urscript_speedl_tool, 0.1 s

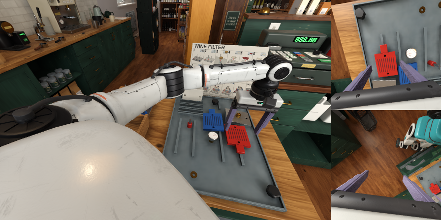R 482 85 -254, 0 100 0, -59 0 81, 128. L 311 425 369, 1 100 0, -98 1 19, 104. Base. Head 54 41. Camera 505, 0 66 75, 100 0 0

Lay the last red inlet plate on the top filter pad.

speedl(in_tool([0.000, 0.000, 0.000, 0.00, 0.00, 0.00]), a=5) # right
rq_move(0) # right
speedl(in_tool([-0.001, 0.002, 0.110, 0.00, 0.00, 0.00]), a=5) # left
rq_move(48) # left
set_base([0.000, 0.000, 0.00])
set_head([0.00, 0.00])
